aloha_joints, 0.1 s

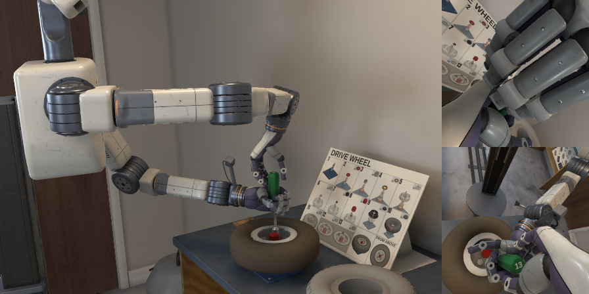R joints 89 13 -98 64 109 -85 -100, 585 -46 1107, 29 -18 -94, -81 48 -34, 39, tips 15 20 124, 21 74 126, 4 74 125, -12 75 122, -28 76 109. L joints 24 11 -49 80 -43 -4 160, 599 -104 1053, 22 -97 -3, -97 -22 5, 11, tips 15 -7 124, 20 -31 83, 5 -33 82, -9 -30 79, -18 -33 71. Torso joints 882. Base. Camera 86 -1429 1562, 24 94 -24, 96 -26 -6
[0.414, 0.199, -0.853, 1.391, -0.756, -0.067, 2.788, 0.11, 0.015, -0.007, 0.124, 0.020, -0.031, 0.083, 0.005, -0.033, 0.082, -0.009, -0.030, 0.079, -0.018, -0.033, 0.071, 1.545, 0.228, -1.712, 1.121, 1.905, -1.478, -1.743, 0.41, 0.015, 0.020, 0.124, 0.021, 0.074, 0.126, 0.004, 0.074, 0.125, -0.012, 0.075, 0.122, -0.028, 0.076, 0.109, 0.882, 0.000, 0.000, 0.000]

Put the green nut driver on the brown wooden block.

[0.425, 0.209, -0.869, 1.403, -0.745, -0.082, 2.794, 0.11, 0.015, -0.006, 0.124, 0.019, -0.032, 0.083, 0.005, -0.033, 0.082, -0.009, -0.031, 0.078, -0.017, -0.033, 0.072, 1.568, 0.288, -1.736, 1.196, 1.913, -1.307, -1.224, 0.41, 0.015, 0.020, 0.124, 0.021, 0.074, 0.126, 0.004, 0.074, 0.125, -0.012, 0.074, 0.122, -0.028, 0.076, 0.109, 0.878, 0.000, 0.000, 0.000]
